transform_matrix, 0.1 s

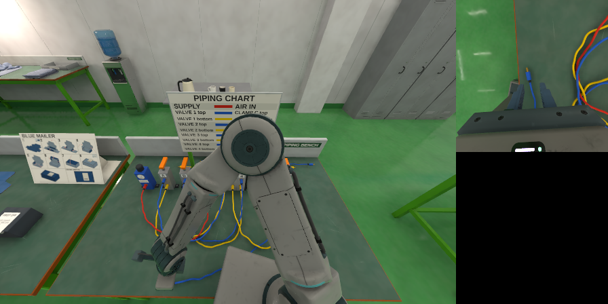R 39 392 98, -14 20 -97, 95 30 -7, 32. Base. Camera 3 173 764, 70 20 -69, 27 -96 0
matrix: -0.276 0.952 -0.135 0.039 0.932 0.299 0.203 0.392 0.234 -0.070 -0.970 0.098; gripper: 0.032
base: 0.000 0.000 0.000

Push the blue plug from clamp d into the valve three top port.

matrix: -0.329 0.931 -0.159 0.024 0.887 0.363 0.287 0.402 0.325 -0.046 -0.945 0.083
